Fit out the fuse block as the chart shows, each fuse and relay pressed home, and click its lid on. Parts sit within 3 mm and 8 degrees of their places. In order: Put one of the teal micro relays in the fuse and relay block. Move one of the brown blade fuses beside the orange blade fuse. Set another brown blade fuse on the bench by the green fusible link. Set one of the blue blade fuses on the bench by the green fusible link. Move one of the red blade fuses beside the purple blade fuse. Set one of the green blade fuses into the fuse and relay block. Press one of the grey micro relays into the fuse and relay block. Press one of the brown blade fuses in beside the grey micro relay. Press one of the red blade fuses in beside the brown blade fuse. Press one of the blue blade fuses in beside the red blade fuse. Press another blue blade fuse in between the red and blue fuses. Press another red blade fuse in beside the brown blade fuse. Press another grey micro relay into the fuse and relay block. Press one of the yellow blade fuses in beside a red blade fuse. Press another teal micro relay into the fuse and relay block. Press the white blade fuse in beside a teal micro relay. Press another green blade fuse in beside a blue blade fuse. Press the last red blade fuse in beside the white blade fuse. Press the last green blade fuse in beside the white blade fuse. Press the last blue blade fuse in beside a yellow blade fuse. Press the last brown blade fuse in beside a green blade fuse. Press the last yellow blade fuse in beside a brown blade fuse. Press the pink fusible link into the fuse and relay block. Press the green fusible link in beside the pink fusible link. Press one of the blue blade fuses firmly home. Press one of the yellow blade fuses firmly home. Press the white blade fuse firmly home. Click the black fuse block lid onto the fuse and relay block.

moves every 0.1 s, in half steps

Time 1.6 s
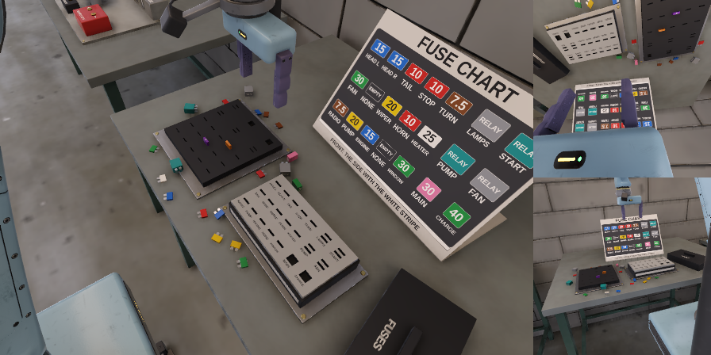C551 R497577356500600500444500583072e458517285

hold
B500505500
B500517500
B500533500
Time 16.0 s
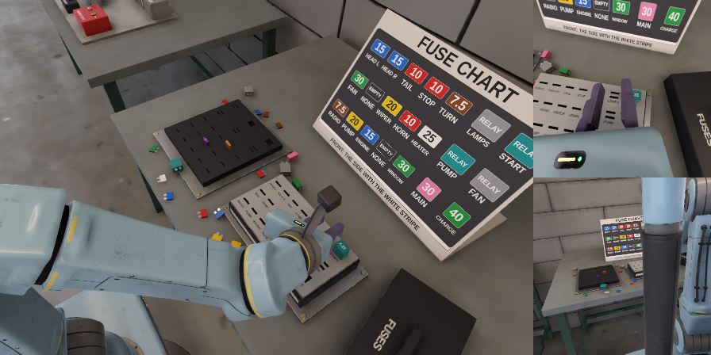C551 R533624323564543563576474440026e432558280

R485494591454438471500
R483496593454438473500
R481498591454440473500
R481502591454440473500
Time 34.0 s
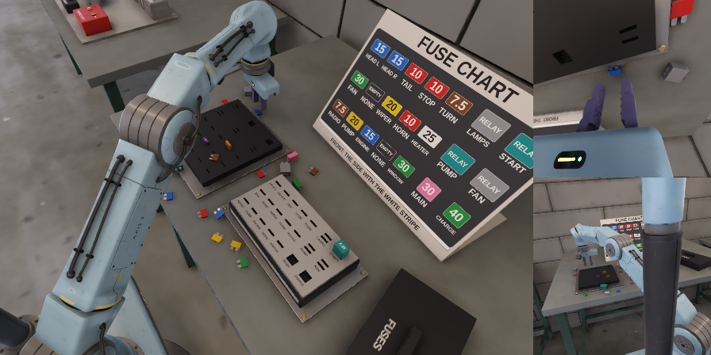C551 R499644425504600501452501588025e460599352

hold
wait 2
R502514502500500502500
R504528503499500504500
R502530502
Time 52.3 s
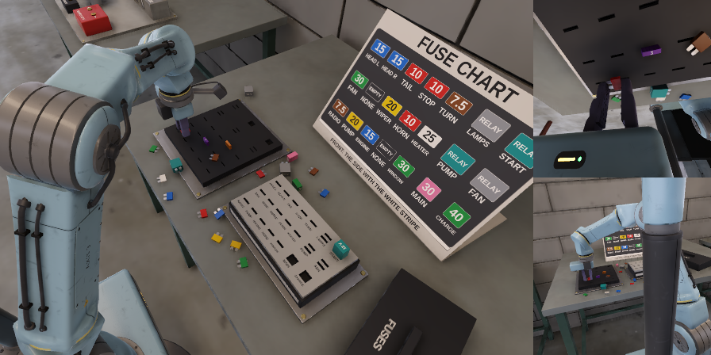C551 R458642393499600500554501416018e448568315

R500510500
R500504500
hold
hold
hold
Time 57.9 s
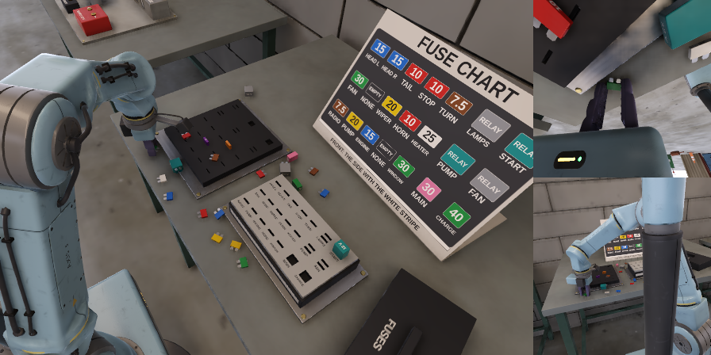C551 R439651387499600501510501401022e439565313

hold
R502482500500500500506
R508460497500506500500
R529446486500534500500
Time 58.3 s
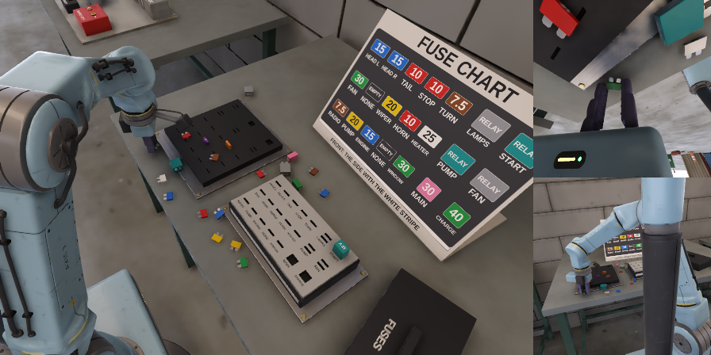C551 R440647387499600501509501400021e439564311

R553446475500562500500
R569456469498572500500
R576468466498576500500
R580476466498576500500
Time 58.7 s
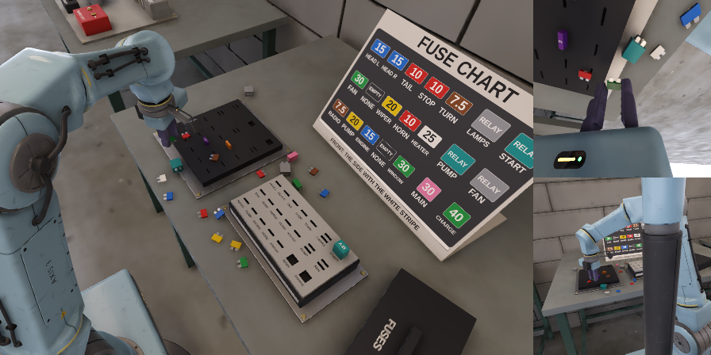C551 R454637381499600501457500409021e437562304

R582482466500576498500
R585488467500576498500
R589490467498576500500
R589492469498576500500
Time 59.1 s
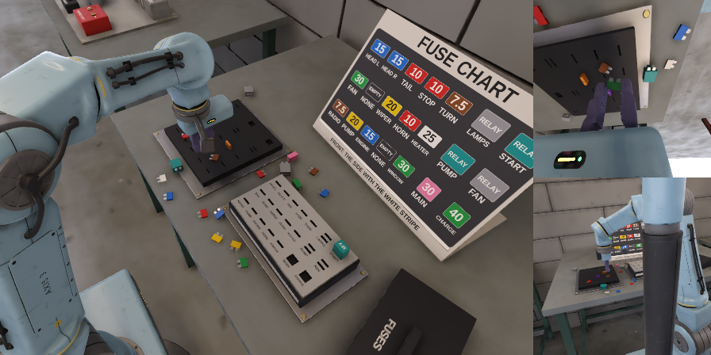C551 R472634373500600500415500448021e439562301

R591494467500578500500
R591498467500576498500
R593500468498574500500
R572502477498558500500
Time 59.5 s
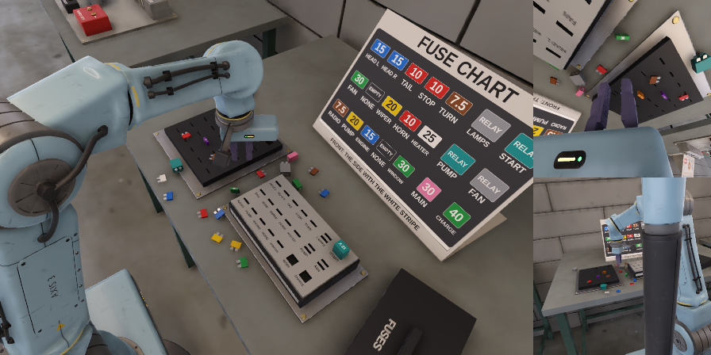C551 R490633367500600500400500498017e445563302

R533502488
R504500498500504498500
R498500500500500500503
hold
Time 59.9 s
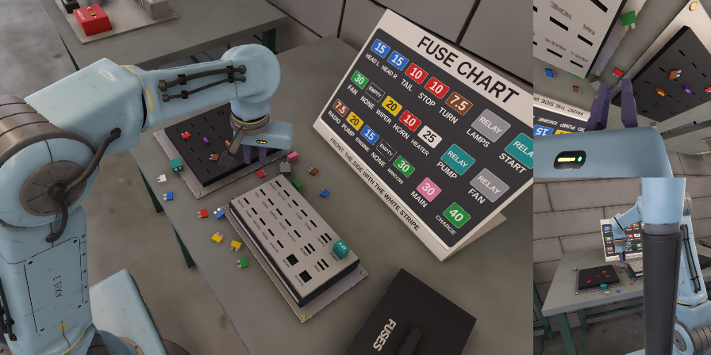C551 R497633364500600500401500517017e446564303

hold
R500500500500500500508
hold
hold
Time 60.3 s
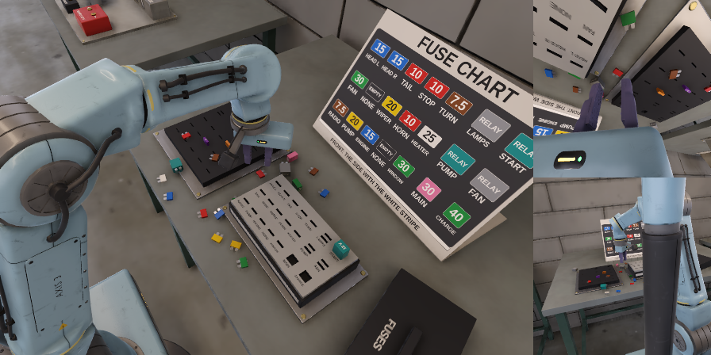C551 R497633364500600500401500517028e446564303

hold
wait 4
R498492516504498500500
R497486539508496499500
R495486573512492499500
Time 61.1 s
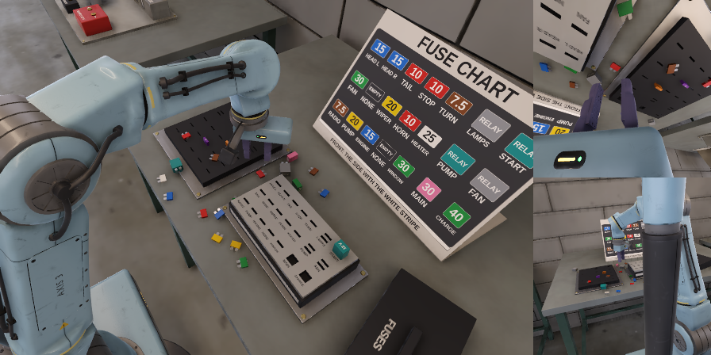C551 R496631368500600503401500515028e447564304

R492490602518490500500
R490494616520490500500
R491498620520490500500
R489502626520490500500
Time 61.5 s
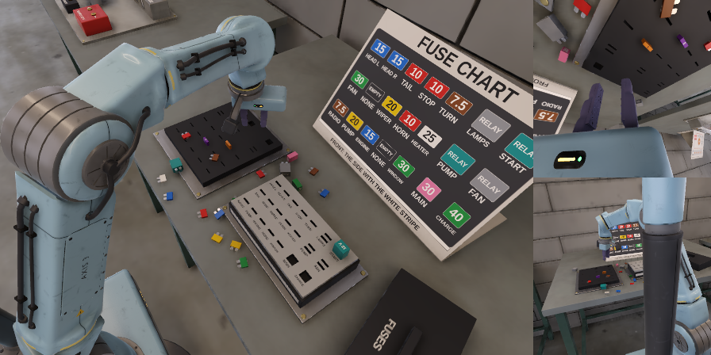C551 R495630389500599514400499508028e453569315

R491504622520490500500
R491508622520490500500
R493512622520490500500
R491518624520490500500
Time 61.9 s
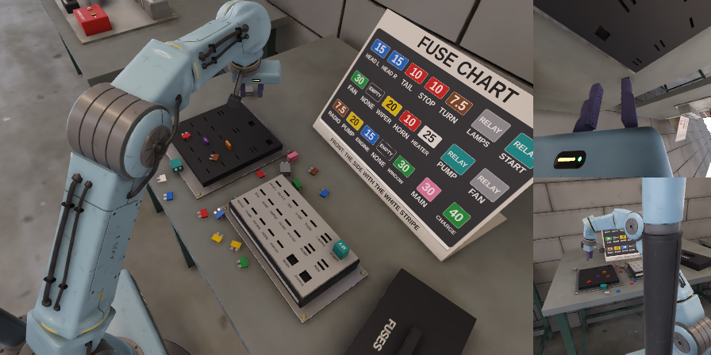C551 R492632419498596530400498499028e459580330

R492524618520492498500
R494532597516494498500
R494536569512496499500
R498532536
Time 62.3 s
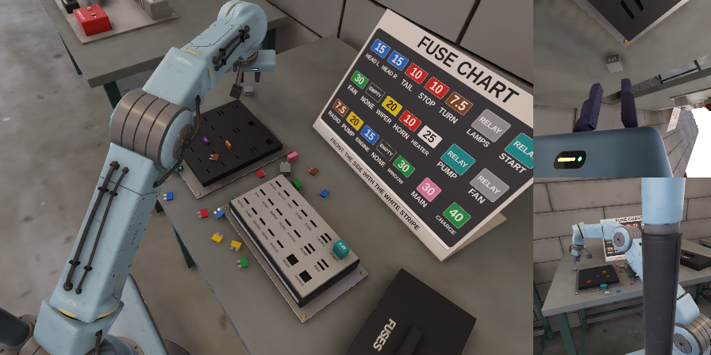C551 R491638440497592540400500494028e462592344

R500522514
R500510502
hold
hold
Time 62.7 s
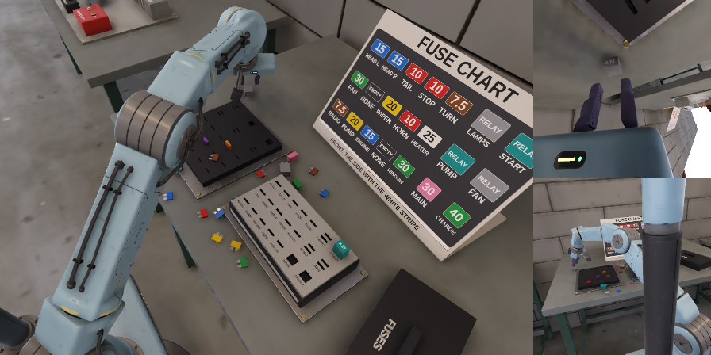C551 R491641442498591541400500494028e462593345

hold
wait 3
R500520498504498500500
R500538498508498499500
R502534500
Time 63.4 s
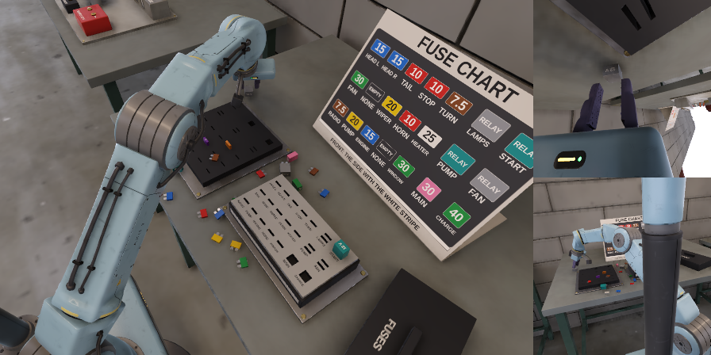C551 R491644442497591542400501493028e463592344

R502522500
R500514500
R500510500500500500494
hold
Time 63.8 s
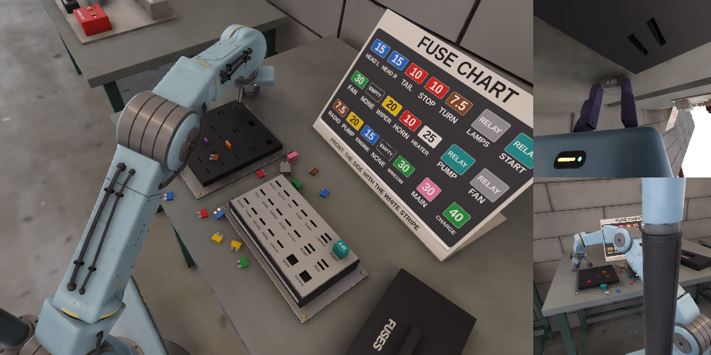C551 R491649442498590544400501493026e464592343

R502502500
R502500500500500500490
R502500500500500500490
R500500500500500500490
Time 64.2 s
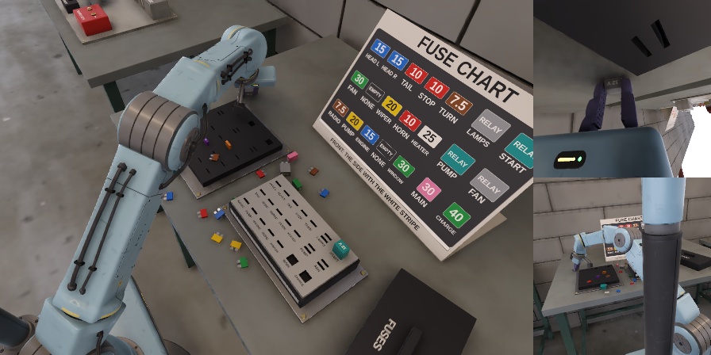C551 R491649442498590544400501493022e464593343

R500500500
hold
hold
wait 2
R500490500
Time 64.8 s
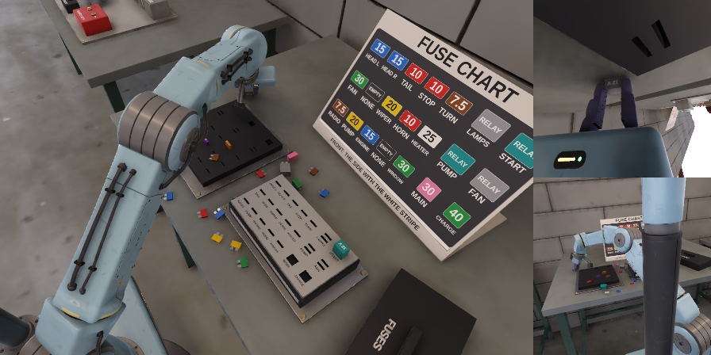C551 R491649442498590544400501493022e464593343

R500478500
R500462500
R500454500
R500468500
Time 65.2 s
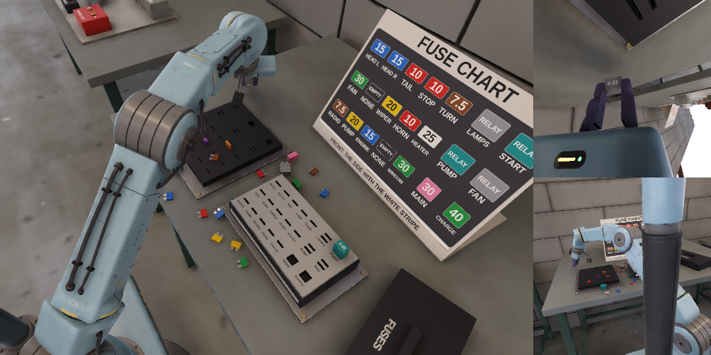C551 R491641442498590544400501493022e463592343

hold
hold
hold
hold
B500495500
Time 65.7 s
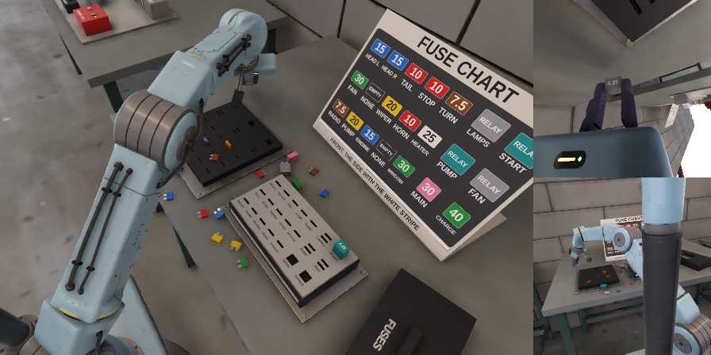C551 R491641442498590544400501493022e463592343

B500485500
R502498498 B500474500
B500464499
B499456499
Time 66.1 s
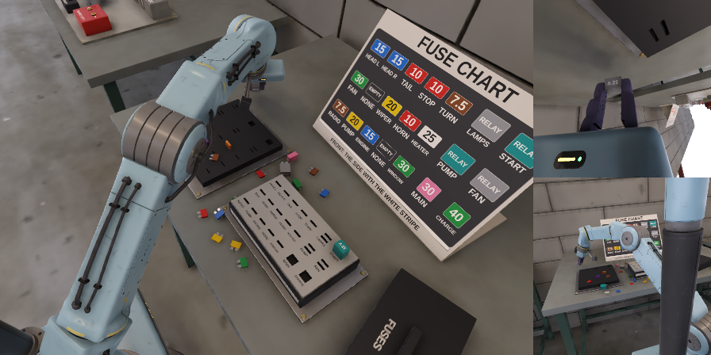C551 R497641433498590544400501493022e469592335

B499450500
B500444500
B500439499
B500437499
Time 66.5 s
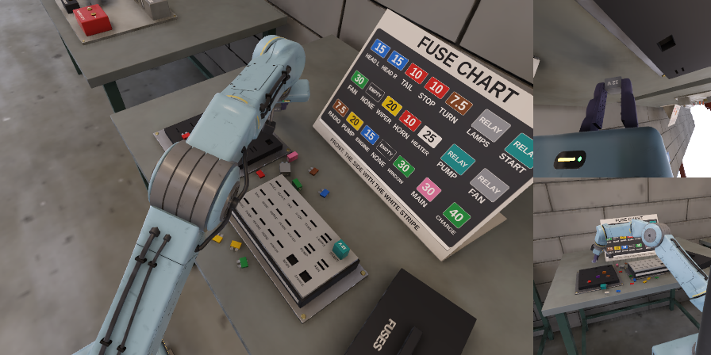C551 R511640413498590544400501493022e482592314

B499435499
B499437499
B500441500
B500445500
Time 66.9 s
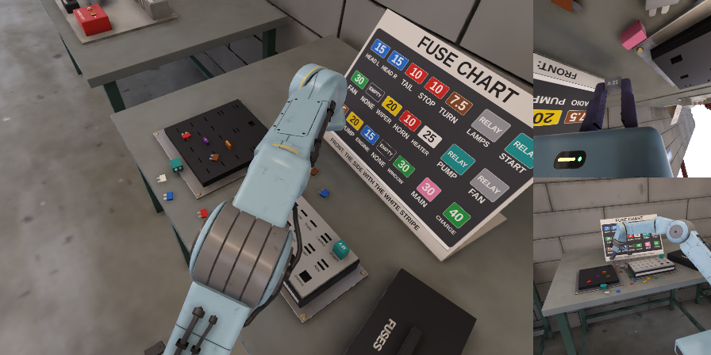C551 R525640392498590544400501493022e498592291

B500451499
B500457499
B500467500
B500477500
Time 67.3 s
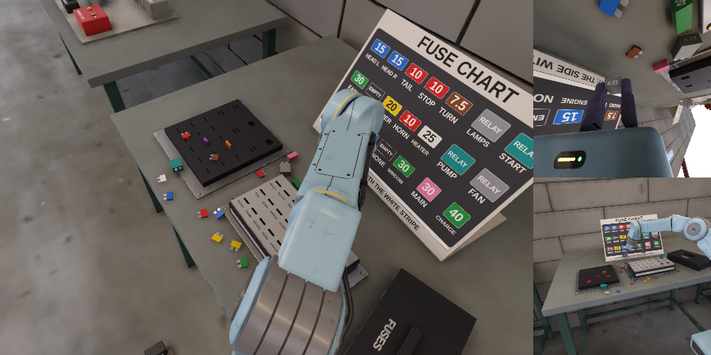C551 R537640374498590544400501493022e508592275

B500487500
hold
hold
hold
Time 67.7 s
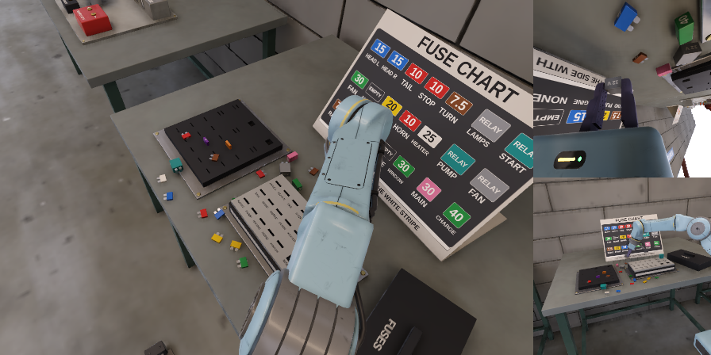C551 R539641371498590544400501493022e510592272

hold
hold
R500478498500498498500
R499458492497494494500
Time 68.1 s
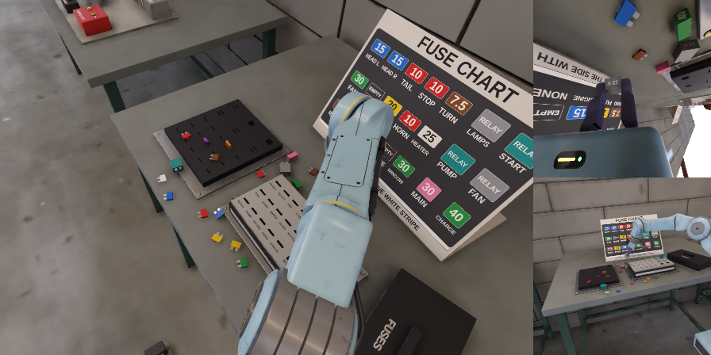C551 R539639371498590544400501493022e510591272

R495452476487476475500
R493460461476458455500
R490468449471450445500
R491480443471448443500
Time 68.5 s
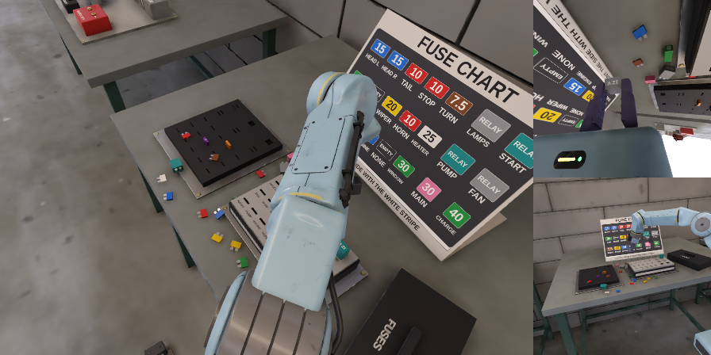C551 R538629361518594530413529460022e503586270

R493486442471448443500
R491486441471448443500
R493492442471448445500
R493494442471448443500
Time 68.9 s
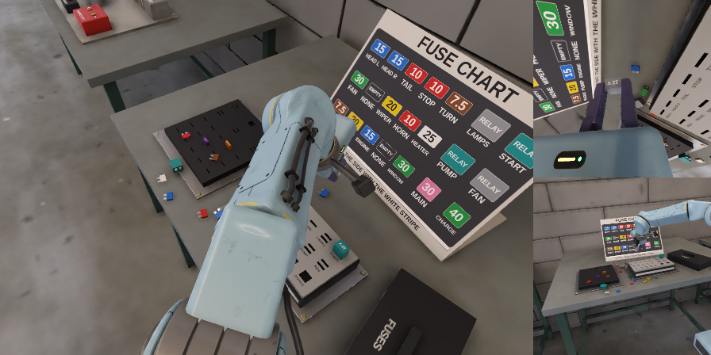C551 R536627350543587524448545428022e492575260

R493494442473448443500
R493494442473448445500
R495496440471448443500
R493496444471450445500
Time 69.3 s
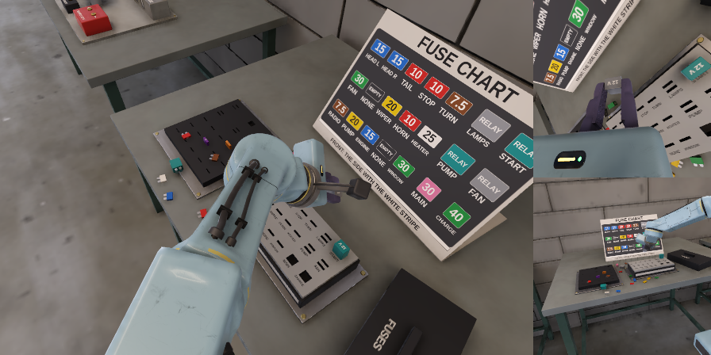C551 R535626335569566530507535407022e483566246

R493498446473450445500
R494500448475452447500
R492506451476456453500
R493512457479462460500
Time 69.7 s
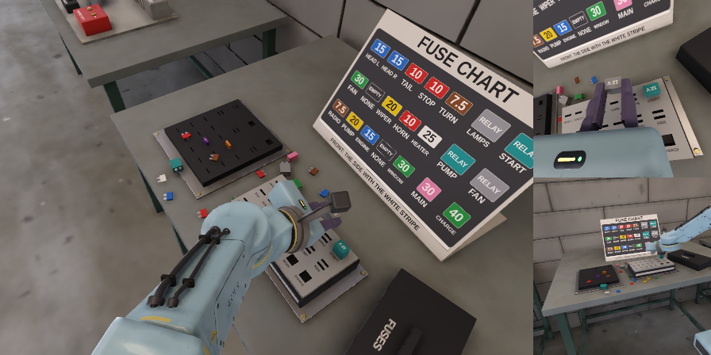C551 R533626325576547544545511411022e477562234

R495518472489476475500
R499518490
R502512500
hold
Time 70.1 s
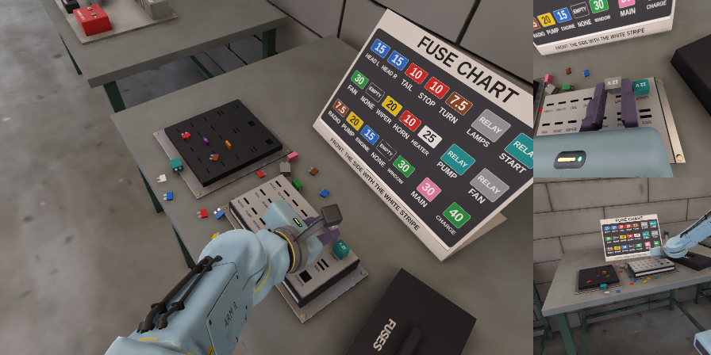C551 R533630322576541550555501416022e476561232

hold
R500500500
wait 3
R498504500496498502500
R498510500497496506500
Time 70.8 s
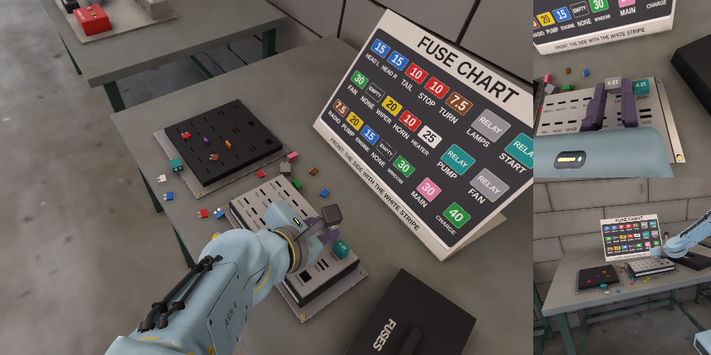C551 R533630322576542550555500416022e477561232

R498512498499498506500
R500512498
R500510500
R500510500
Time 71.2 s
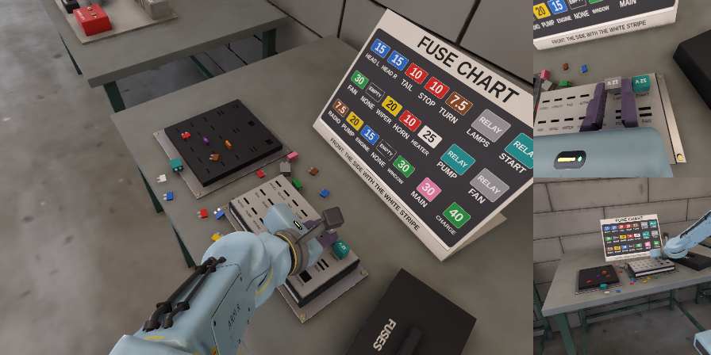C551 R533632322574545550556502417022e477561232

R500510500
R500512500
R500518500
R502524502
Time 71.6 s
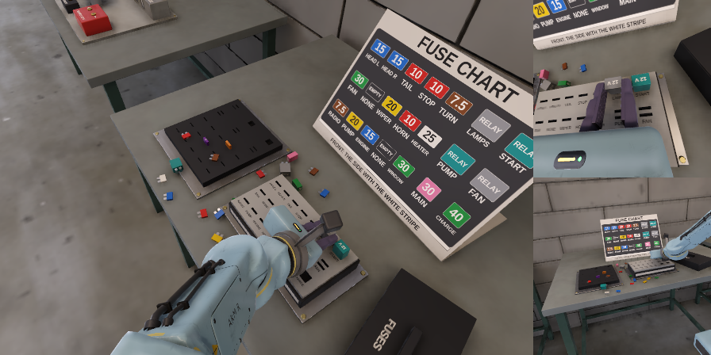C551 R533634321574543551556502417022e477561234

R502524502
hold
hold
R502508500498500502500
R500504500500500500510
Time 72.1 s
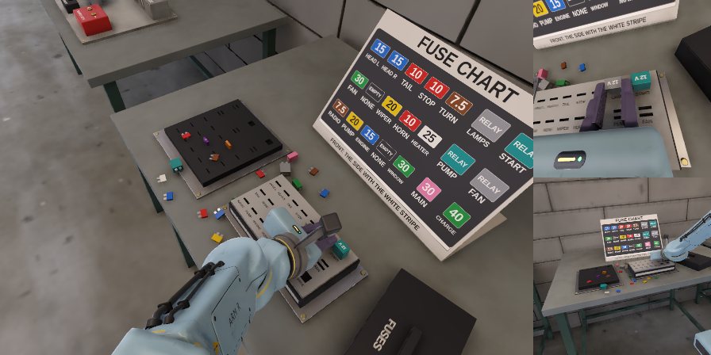C551 R533635322574543551556502417022e477562234

R502502498500500500504
R502500498
hold
hold
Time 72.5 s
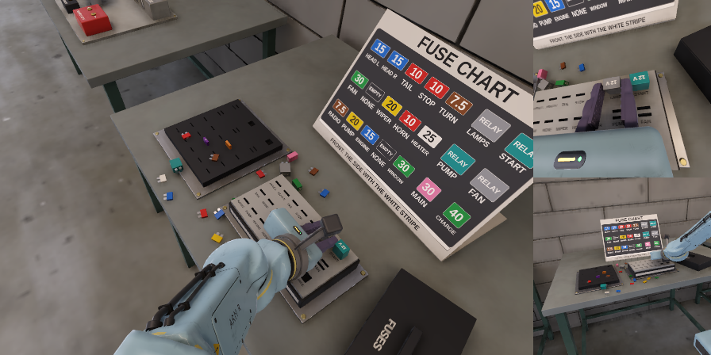C551 R533635321574543551556502417026e477562234

hold
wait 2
R494494497
R489486493
R487468490
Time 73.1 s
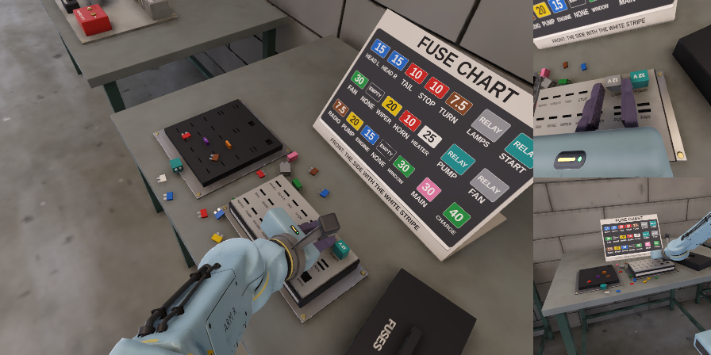C551 R531633320574543551556502417026e477561232

R487456492
R490464497500502502500
R493484505499502506500
R490492513496506513500
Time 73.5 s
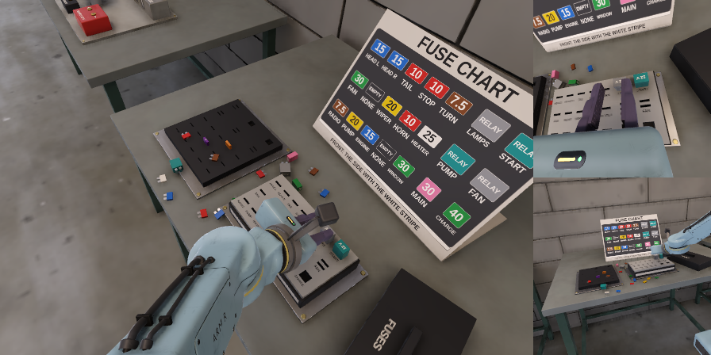C551 R529626320573546550554504416026e475560227

R482492520495508521500
R473494529494510529500
R466494536494512533500
R461498541493514537500
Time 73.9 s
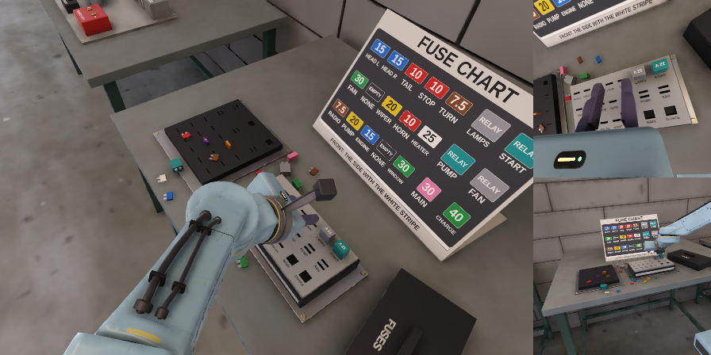C551 R523625327565563541546511412026e475561231

R457498546491516541500
R443500559488520552500
R428502573488522562500
R423504580486524566500
